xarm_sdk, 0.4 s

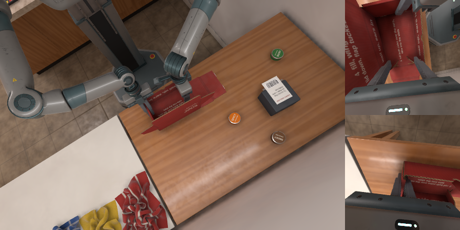R 587 -40 22, 37 -3 -93, 9 100 0, 9. L 622 141 87, -1 -3 -100, -99 12 1, 83. Base. Camera 950 30 922, -31 2 -95, 53 83 -16
right.set_servo_cartesian([586.6, -40.2, 22.2, 180.0, 21.9, 175.1])
right.set_gripper_position(57)
left.set_servo_cartesian([621.5, 141.1, 87.2, 179.7, -1.5, -96.8])
left.set_gripper_position(549)
base.move(0.0, 0.0, 0.0)

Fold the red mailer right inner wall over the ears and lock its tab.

right.set_servo_cartesian([586.3, -39.4, 20.2, 180.0, 21.9, 175.0])
right.set_gripper_position(41)
left.set_servo_cartesian([620.3, 130.8, 127.4, 180.9, -3.9, -107.6])
base.move(0.0, 0.2, 0.0)
